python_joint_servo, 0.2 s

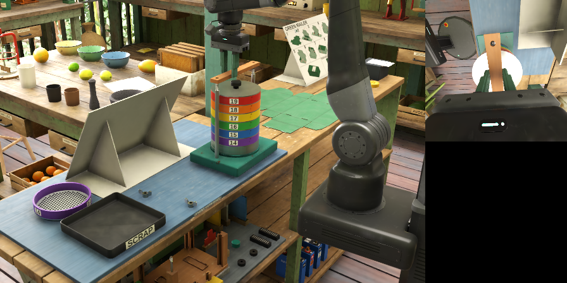R joints 4 22 79 0 79 90, 513 -98 321, 0 0 -100, 100 -7 0, 27. Torso joints 528. Camera -261 1218 796, 49 -77 -42, -84 -54 0
arm.servo_j([0.072, 0.386, 1.385, 0.001, 1.372, 1.570])
arm.gripper.move(0.027)
torso.move(0.528)

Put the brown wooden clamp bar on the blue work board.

arm.servo_j([0.067, 0.372, 1.339, 0.000, 1.434, 1.575])
arm.gripper.move(0.001)
